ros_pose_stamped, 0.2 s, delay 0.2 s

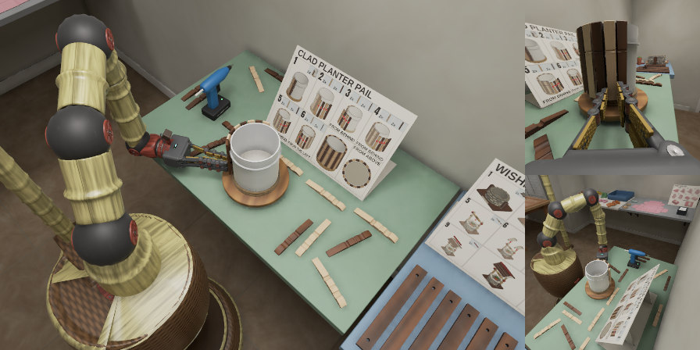R 424 74 70, 49 -87 -1, -87 -49 0, 18. Base. Camera 23 -472 1001, 40 38 -83, 69 -72 0
pose: {position: {x: 0.4236, y: 0.0745, z: 0.0701}, orientation: {x: 0.612, y: -0.359, z: 0.608, w: 0.354}}
gripper: {position: 0.0184}
base: {forward: 0.0000, left: 0.0000, turn_left: 0.000}

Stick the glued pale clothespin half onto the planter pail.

pose: {position: {x: 0.4240, y: 0.0747, z: 0.0699}, orientation: {x: 0.613, y: -0.360, z: 0.608, w: 0.354}}
gripper: {position: 0.0334}
